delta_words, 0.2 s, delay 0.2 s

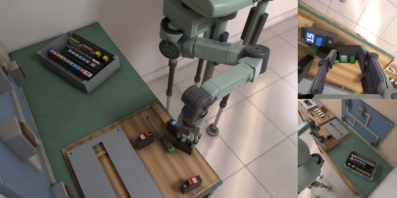R 137 837 439, 0 100 0, 86 0 -52, 51. Base. Camera 923, -1 80 60, 100 1 0

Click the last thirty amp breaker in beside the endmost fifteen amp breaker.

R right 0 close 22
